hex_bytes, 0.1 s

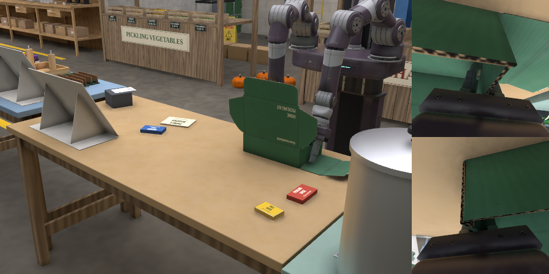R 199 629 1601, -36 84 -40, 75 1 -66, 14. L 372 642 1431, -28 91 -31, 74 0 -67, 22. Base. Camera 662, 0 36 93, 100 0 0

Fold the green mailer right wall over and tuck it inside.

8187F881F8037CB7F6DC3800800800800800800C56800800800
